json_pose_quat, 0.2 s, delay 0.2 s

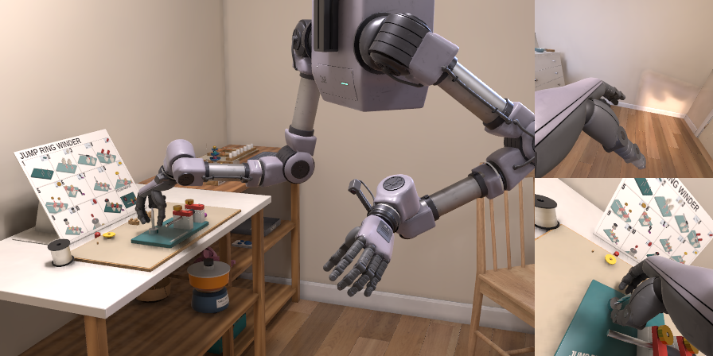R 469 -396 66, 0 0 -100, 64 -77 0, 38, tips 15 20 124, 23 74 125, 5 73 125, -11 40 67, -27 38 60. L 243 364 164, 72 -6 -69, -24 -95 -17, 96, tips 15 12 123, 26 -105 124, 5 -106 125, -16 -106 122, -40 -102 103. Base. Camera 700 1389 619, -30 -92 -24, -95 31 -2
{"right": {"position": [0.469, -0.396, 0.066], "rotation": [0.001, 0.941, 0.339, -0.001], "gripper": 0.038, "thumb": [0.015, 0.020, 0.124], "index": [0.023, 0.074, 0.125], "middle": [0.005, 0.073, 0.125], "ring": [-0.011, 0.040, 0.067], "little": [-0.027, 0.038, 0.060]}, "left": {"position": [0.243, 0.364, 0.164], "rotation": [0.033, -0.907, 0.147, -0.394], "gripper": 0.096, "thumb": [0.015, 0.012, 0.123], "index": [0.026, -0.105, 0.124], "middle": [0.005, -0.106, 0.125], "ring": [-0.016, -0.106, 0.122], "little": [-0.040, -0.102, 0.103]}, "base": [0.000, 0.000, 0.000]}

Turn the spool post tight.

{"right": {"position": [0.469, -0.396, 0.058], "rotation": [0.001, 0.941, 0.339, 0.000], "middle": [0.005, 0.073, 0.126], "ring": [-0.011, 0.040, 0.066]}}
